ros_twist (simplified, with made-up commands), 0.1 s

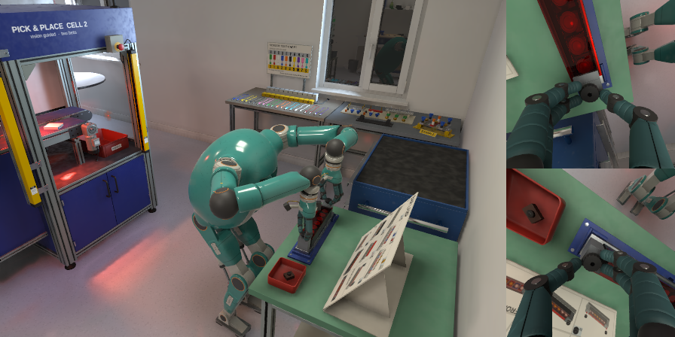R 440 -254 100, 1 1 -100, -58 81 0, 27, tips 0 -22 145, 12 22 147, -12 22 146. L 434 12 100, 0 0 -100, -94 33 0, 24, tips 0 21 145, 12 -21 147, -12 -20 146. Base. Camera 773 -1204 874, -45 77 -46, 86 51 1

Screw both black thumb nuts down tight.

right_twist: {linear: {x: 0.000, y: 0.000, z: 0.000}, angular: {x: -0.02, y: -0.03, z: 2.16}}
right_gripper: {position: 0.028}
right_thumb: {thumb_x: 0.000, thumb_y: 0.000, thumb_z: 0.000}
right_index: {index_x: 0.000, index_y: 0.000, index_z: 0.000}
right_middle: {middle_x: 0.000, middle_y: 0.000, middle_z: 0.000}
left_twist: {linear: {x: -0.001, y: -0.006, z: -0.001}, angular: {x: -0.03, y: -0.03, z: 2.09}}
left_gripper: {position: 0.024}
left_thumb: {thumb_x: 0.000, thumb_y: 0.000, thumb_z: 0.000}
left_index: {index_x: 0.000, index_y: 0.000, index_z: 0.000}
left_middle: {middle_x: 0.000, middle_y: 0.000, middle_z: 0.000}
cmd_vel: {linear: {x: 0.000, y: 0.000}, angular: {z: 0.00}}
